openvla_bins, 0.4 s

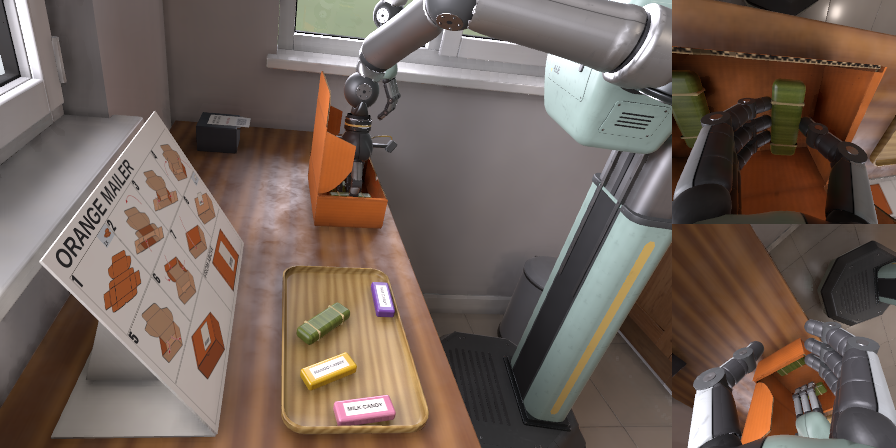R 99 -311 1223, -13 84 53, 90 32 -29, 47, tips 0 -33 145, 23 32 147, 0 32 147, -23 32 146. L 34 -71 1060, -9 93 36, 14 37 -92, 29, tips 0 26 145, 23 -21 147, 0 -21 146, -23 -21 147. Base. Camera 1336, 12 -85 -52

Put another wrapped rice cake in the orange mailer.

128 128 128 128 128 128 97 128 128 128 128 128 128 128 128 128 128 128 128 126 144 134 128 128 128 30 128 128 128 128 128 128 128 128 128 128 128 128 128 128 128
